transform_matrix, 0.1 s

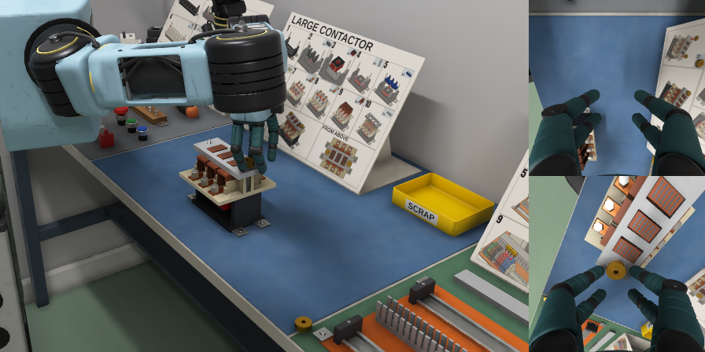R 377 -156 142, 6 -6 -100, 64 77 0, 32, tips 19 -24 131, 19 24 131, -19 24 131, -19 -23 131. L 413 132 162, 0 0 -100, 96 28 0, 45, tips 19 31 131, 19 -30 131, -19 -30 131, -19 30 131. Base. Camera 9 -1178 681, 31 83 -47, 94 -34 3
right matrix: -0.769 0.636 0.065 0.377 0.633 0.772 -0.057 -0.156 -0.087 -0.003 -0.996 0.142; gripper: 0.032; thumb: 0.019 -0.024 0.131; index: 0.019 0.024 0.131; middle: -0.019 0.024 0.131; ring: -0.019 -0.023 0.131
left matrix: -0.284 0.959 0.000 0.413 0.959 0.284 0.002 0.132 0.002 0.001 -1.000 0.162; gripper: 0.045; thumb: 0.019 0.031 0.131; index: 0.019 -0.030 0.131; middle: -0.019 -0.030 0.131; ring: -0.019 0.030 0.131
base: 0.000 0.000 0.000

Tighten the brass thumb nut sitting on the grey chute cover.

right matrix: -0.879 0.470 0.075 0.379 0.468 0.882 -0.044 -0.154 -0.086 -0.004 -0.996 0.141; ring: -0.019 -0.024 0.131
left matrix: -0.284 0.959 -0.001 0.413 0.959 0.284 0.001 0.132 0.002 0.000 -1.000 0.161; gripper: 0.044; thumb: 0.019 0.030 0.131
